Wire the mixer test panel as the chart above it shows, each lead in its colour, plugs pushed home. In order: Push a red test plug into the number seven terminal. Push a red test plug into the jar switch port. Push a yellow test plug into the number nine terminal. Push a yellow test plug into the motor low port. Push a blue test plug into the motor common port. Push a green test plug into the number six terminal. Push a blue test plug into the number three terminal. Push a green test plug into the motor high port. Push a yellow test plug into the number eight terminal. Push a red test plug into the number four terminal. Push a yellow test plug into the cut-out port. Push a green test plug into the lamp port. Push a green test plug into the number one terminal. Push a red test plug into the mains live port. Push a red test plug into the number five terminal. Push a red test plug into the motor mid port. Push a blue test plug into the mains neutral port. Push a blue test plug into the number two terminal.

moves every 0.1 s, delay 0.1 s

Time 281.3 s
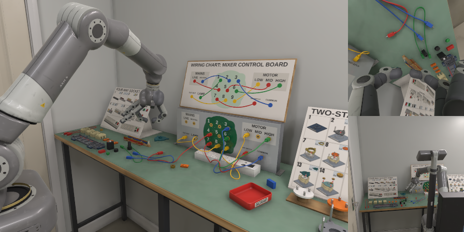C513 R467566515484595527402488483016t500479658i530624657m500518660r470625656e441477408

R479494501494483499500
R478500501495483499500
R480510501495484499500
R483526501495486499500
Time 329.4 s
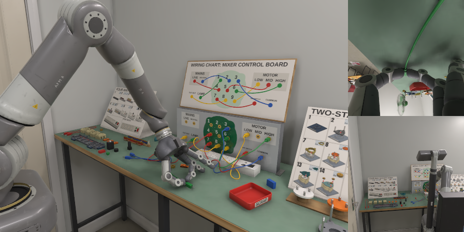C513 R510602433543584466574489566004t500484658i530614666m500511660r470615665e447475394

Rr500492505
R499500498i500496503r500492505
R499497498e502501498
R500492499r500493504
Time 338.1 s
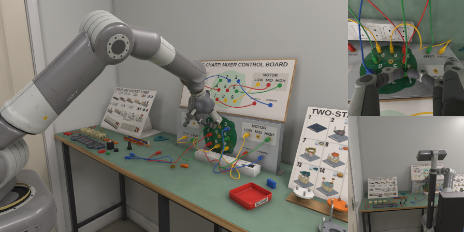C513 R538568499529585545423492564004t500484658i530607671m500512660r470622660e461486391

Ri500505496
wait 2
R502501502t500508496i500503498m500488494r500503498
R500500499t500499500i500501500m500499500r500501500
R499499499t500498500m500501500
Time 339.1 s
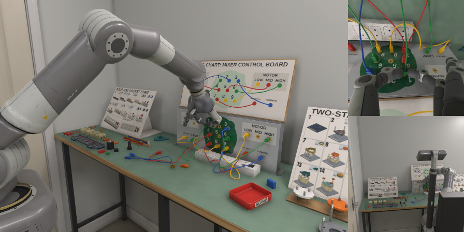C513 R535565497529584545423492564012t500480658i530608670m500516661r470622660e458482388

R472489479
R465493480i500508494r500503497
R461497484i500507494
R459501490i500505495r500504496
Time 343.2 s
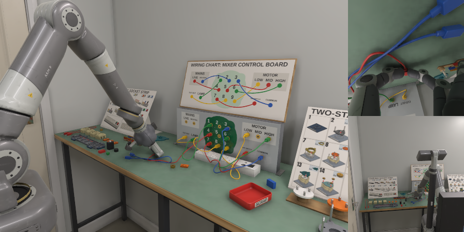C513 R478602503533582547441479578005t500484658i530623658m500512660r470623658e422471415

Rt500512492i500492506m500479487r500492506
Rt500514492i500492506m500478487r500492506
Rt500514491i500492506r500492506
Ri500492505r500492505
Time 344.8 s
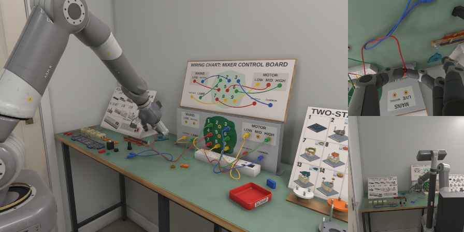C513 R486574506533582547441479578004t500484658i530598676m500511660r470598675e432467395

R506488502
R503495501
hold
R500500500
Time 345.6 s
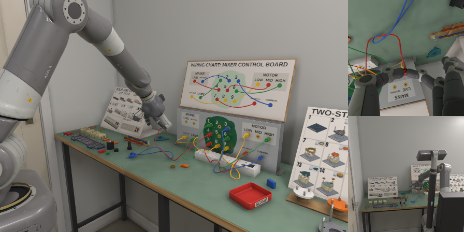C513 R487571507533582547441479578004t500484658i530600674m500511660r470600674e433467394

Ri500513492r500513492
Ri500513491r500513491
Ri500512491r500512491
Ri500512490r500512490
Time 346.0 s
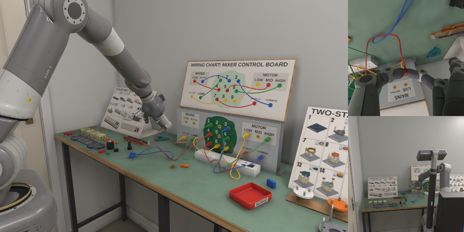C513 R487571507533582547441479578004t500484658i530615665m500511660r470615665e433467394

Ri500509492r500509492
hold
hold
R508497502498494498500
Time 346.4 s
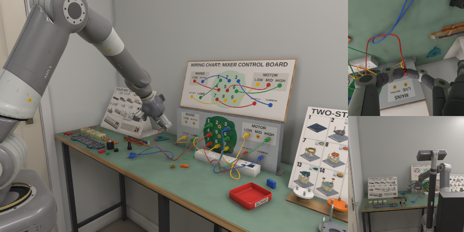C513 R487571507533582547441479578004t500484658i530626656m500511660r470626656e433467394

R517494505495489496500
R522494506494486496500
R522495509495486496500
R525498516497490496500
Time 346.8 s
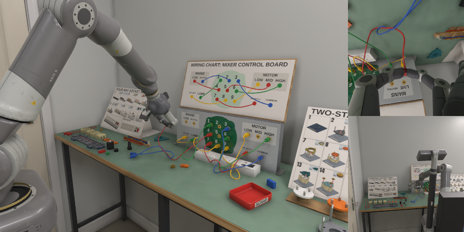C513 R494569509529584546427488568004t500484658i530626655m500511660r470626655e443472393

R526502523498494498500
R522503523
R516502516
R508500508501500499500
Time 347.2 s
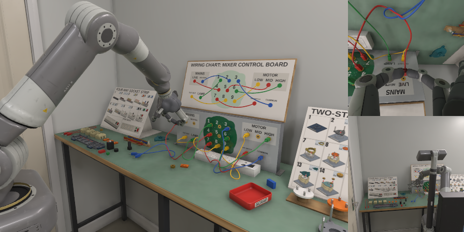C513 R505570519528585546422492562004t500484659i530626655m500511660r470626655e452480400

hold
hold
hold
R500500501500501500500
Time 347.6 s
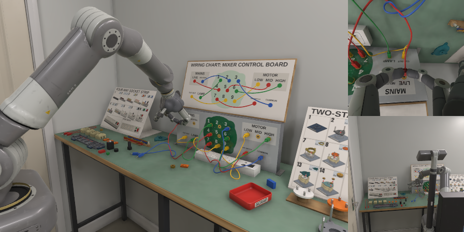C513 R506570520528584546422492562004t500484659i530626655m500511660r470626655e452480400

R501500502500502500500e501502503
R501500503e502503503
R503500503e502503503
R503499503e502503503
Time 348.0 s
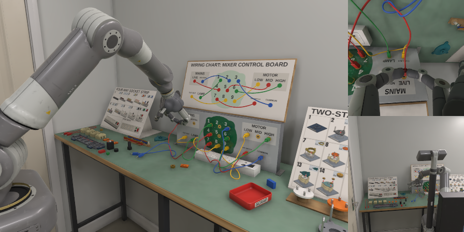C513 R506570521529584546423492563004t500484659i530626655m500511660r470626655e452481401

R503499503e503503503
R503500503
R503500503
hold
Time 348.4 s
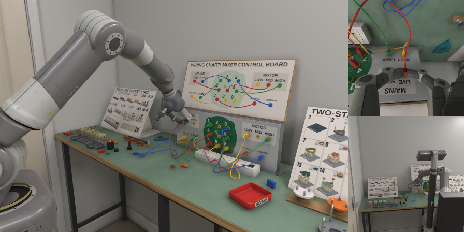C513 R508570522529584546423492563004t500484658i530626655m500511661r470626655e453483402

hold
hold
hold
hold
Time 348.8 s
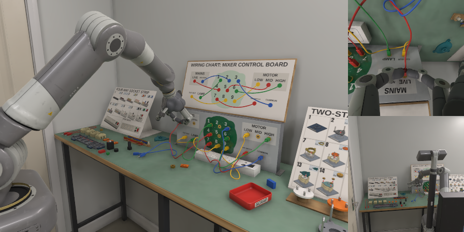C513 R508570522529584546423492563004t500484658i530626655m500511661r470626655e453483403

R503500504
R506501507
R507502509
R507501508
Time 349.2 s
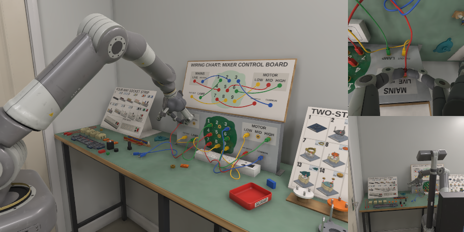C513 R510570524529584546423492564004t500484658i530626655m500511661r470626655e455484404

R506502506
hold
hold
hold
R502500502t500508496m500488494
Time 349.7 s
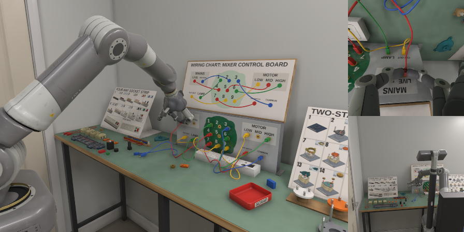C513 R510570524529584546423492564004t500484658i530626655m500512661r470626655e455485405

R500499499t500499500m500499500
R499498498t500498500m500501500
R498496497t500497500m500503500
R495491494499500500500t500496500m500505500
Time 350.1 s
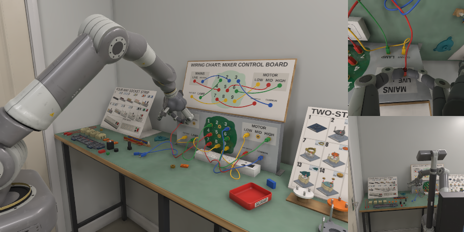C513 R509569524529584546423492563008t500482658i530626655m500513661r470626655e454484404

R490485489t500496500i500500501m500507500r500499501
R481482479500502500500i500499501m500505499
R474485470500506501500t500499500
R472488467499511501500i500499501
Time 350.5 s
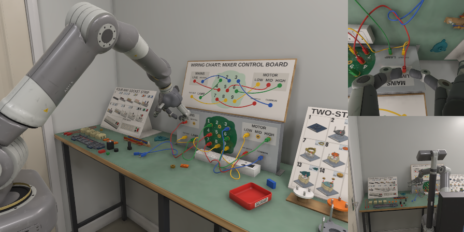C513 R502562515531584545426492567016t500479658i530625656m500518660r470625656e446475397

R472492466498515502500
R473495467497518502500
R475495468498518502500
R476495470498518503500r500500501
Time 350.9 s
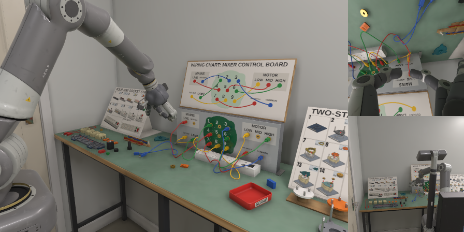C513 R489559498540586533448492585016t500479658i530625656m500519660r470625656e427464391

R478495471498518503500
R479495473498518503500
R479495474498518503500
R481495474498519503500
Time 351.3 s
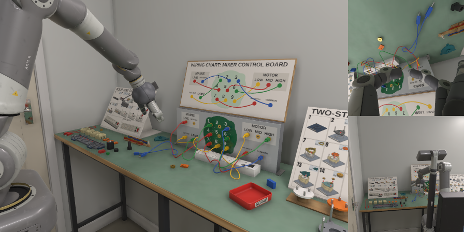C513 R480557486544588520473491596016t500479658i530625657m500519660r470625657e415460388

R482495475499519503500
R483496477499518503500
R484496478499518503500
R485495479499518503500
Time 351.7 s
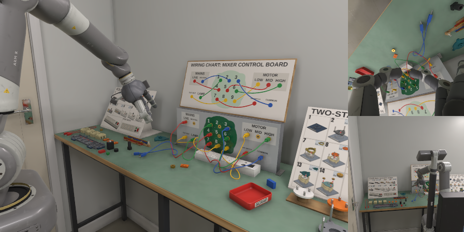C513 R472555475544590508501491600016t500479658i530625657m500519660r470625657e407458385

R486495480499518502500
R487495481500518502500
R489495482500518503500
R490495482500518503500
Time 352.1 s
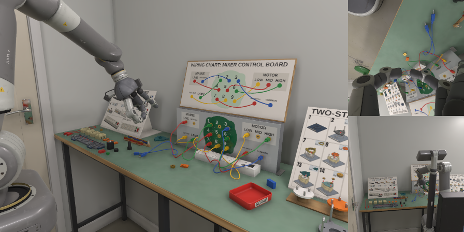C513 R467553466541591497528491595016t500479658i530625657m500519660r470625657e402457383

R490496483500518503500
R490495484500518503500
R491495484500518502500
R492495485501518502500
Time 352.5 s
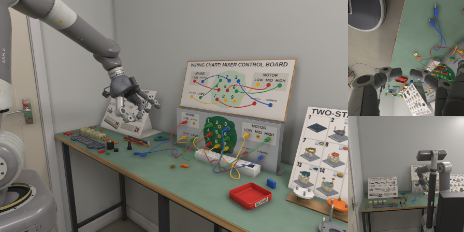C513 R463551460537592488551491586016t500479658i530625657m500519660r470625657e400457382

R492495485501518502500
R492495485501517502500
R493496487501516502500
R496498492500510501500
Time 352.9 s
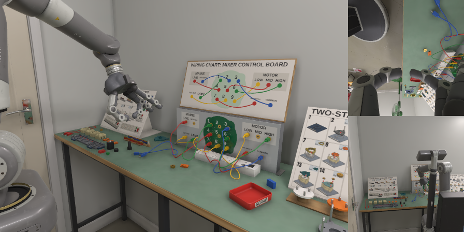C513 R459549453530594481573491567016t500479658i530625657m500519660r470625657e397457380

hold
R500500500
hold
hold
B500500505
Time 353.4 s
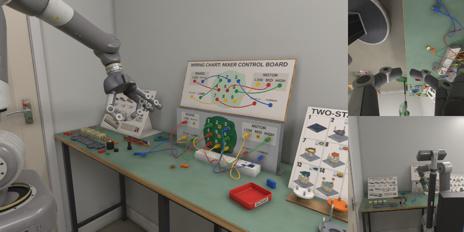C513 R459549452529593480574491567016t500479658i530625657m500519660r470625657e398457380

B500500514
B500500524
B500500533
B500500541
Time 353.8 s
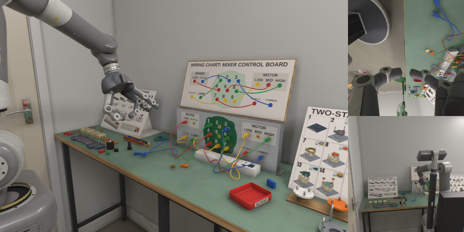C513 R454549456530594482570491571016t500479658i530625657m500519660r470625657e396457381

R499500501 B500500549
B500500557
B500500563
B500500568
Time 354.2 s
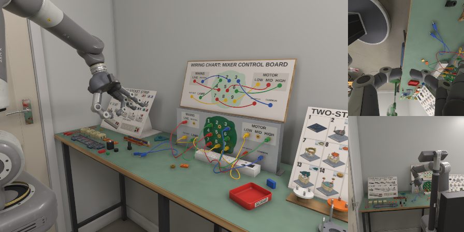C513 R438549467533594487558491581016t500479658i530625657m500519660r470625657e393457383

B500500573
B500500576
B500500578
B500500579
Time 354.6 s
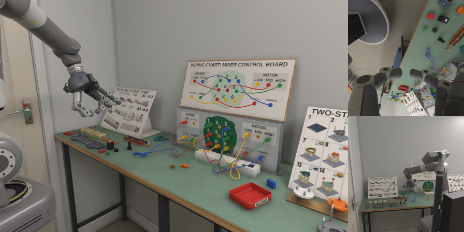C513 R412549476535593494538491592016t500479658i530625657m500519660r470625657e388457385

B500500578
B500500577
B500500575
B500500571
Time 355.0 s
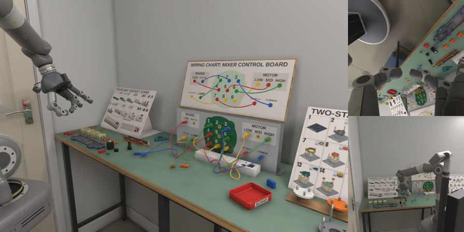C513 R381549480535593504512491599016t500479658i530625657m500519660r470625657e382457386

B500500566
B501500560
B501500553
B500500545
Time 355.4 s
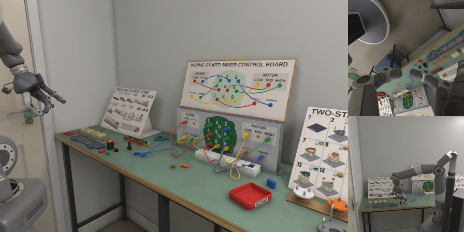C513 R361549478534593510495491599016t500479658i530625657m500519660r470625657e378457385

B500500537
B500500529
R501500501 B500500519
B500500509
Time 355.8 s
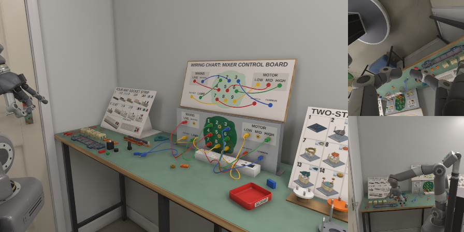C513 R349549475533593514484491598016t500479658i530625657m500519660r470625657e376457384

R502500500 B504500502
R501500500 B515500500
B529500500
B541500500
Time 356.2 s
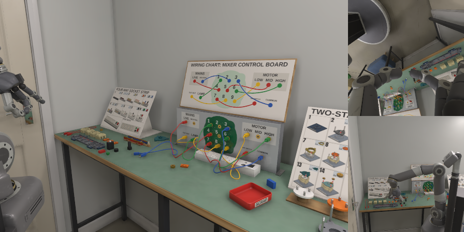C513 R347548478533593514483491598016t500479658i530625657m500519660r470625657e374457390

B551500500
B557500500
B558500500
B556500500
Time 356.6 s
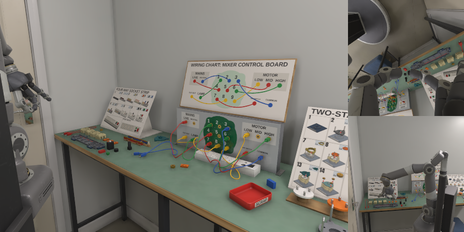C513 R343549505533593514484491598016t500479658i530625657m500519660r470625657e371457414

B550500500
B541500500
B528500500
B514500500
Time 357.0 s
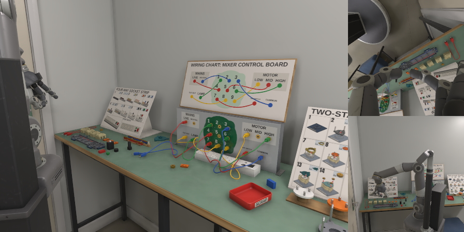C513 R341549522533594513484492598016t500479658i530625657m500519660r470625657e368457433

B503500495
B499500484
B499500469
B500500456
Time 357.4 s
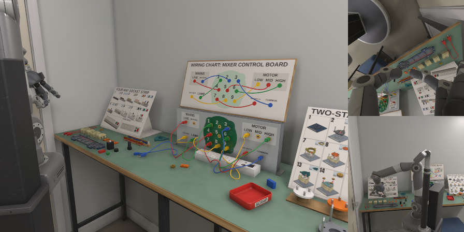C513 R346549525533593512488491599016t500479658i530625657m500519660r470625657e369457434

R502500501 B500500446
B500500438
R501500500 B500500431
B500500428
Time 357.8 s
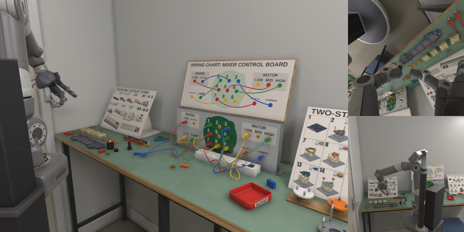C513 R364549529535593507504491600016t500479658i530625657m500519660r470625657e373457435

B500500428
B500500431
B500500436
B500500444
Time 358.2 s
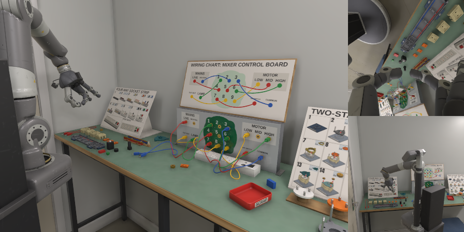C513 R393549528535594498528491596016t500479658i530625657m500519660r470625657e378457435

B500500454
B500500467
R499500500 B500500480
hold
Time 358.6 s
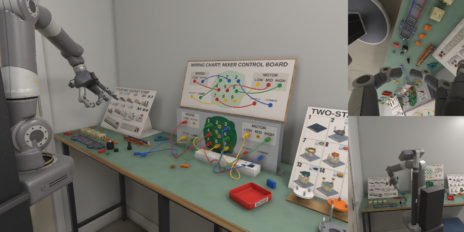C513 R405549525535594495538491592016t500479658i530625657m500519660r470625657e381457434

R499500500
R499500500
hold
hold
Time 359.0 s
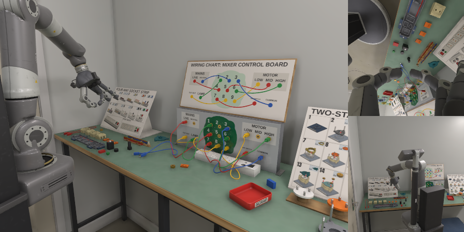C513 R405549525535593494538491592016t500479658i530625657m500519660r470625657e381457434

R493502505500507499500t500499500m500502500
R485504511500515498500t500497500m500503500
R482506514500517498500
R483506513500517498500t500498500
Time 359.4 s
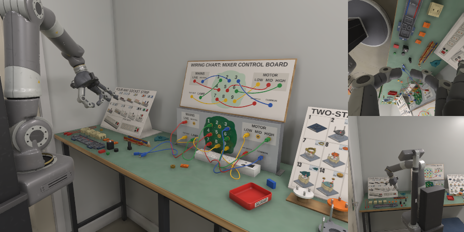C513 R400550529536593488554490584021t500477658i530625657m500521660r470625657e386458443

R483505513499518498500
R482505514499518498500
R482506514499517498500
R482506513499517498500
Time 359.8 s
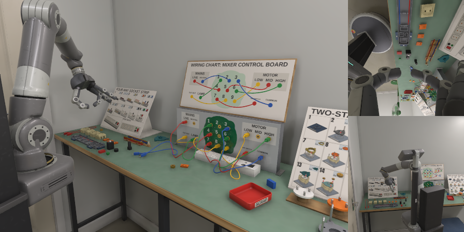C513 R393552534534592479572489568022t500477658i530625657m500521660r470625657e391462458

R483506514500518499500
R484506515499518499500
R484506514499517499500
R483507514499517498500
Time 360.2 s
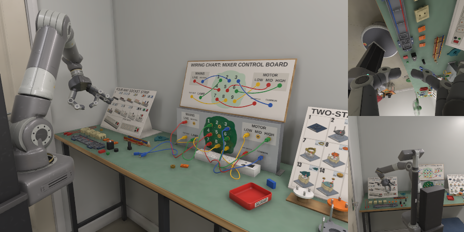C513 R385555540529590469588488546022t500477658i530625657m500521660r470625657e392469471

R483507514499517498500
R483507515499517499500
R485506515499518499500
R485507515499518499500
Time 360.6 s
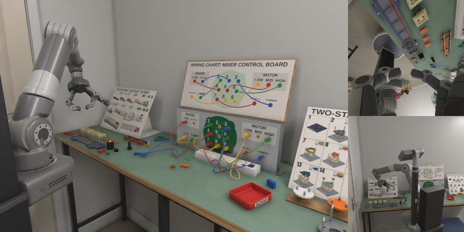C513 R377558546522589460597485520022t500477658i530625657m500521660r470625657e391476483

R484507516498517499500
R484507517498517499500
R485508517499518499500e500520521
R485509516499518500500
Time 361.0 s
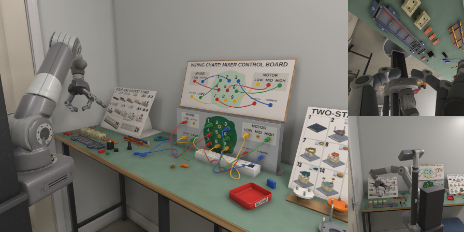C513 R369561554510587453598483490022t500477658i530625657m500521660r470625657e389485493

R486509517499518500500
R485509518499518499500
R486509519499517500500
R487510519499517500500
